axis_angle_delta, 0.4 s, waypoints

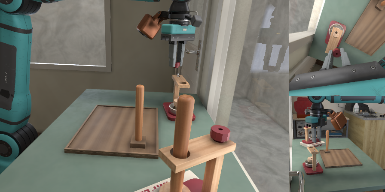R 731 -34 176, 0 0 -100, -72 -70 0, 23. Camera 695 -722 299, -9 94 -34, 99 11 4

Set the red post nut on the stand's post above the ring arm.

position: 1.2 3.0 -1.2; rotation: 0.00 0.00 1.00 32.8; gripper: 1.9
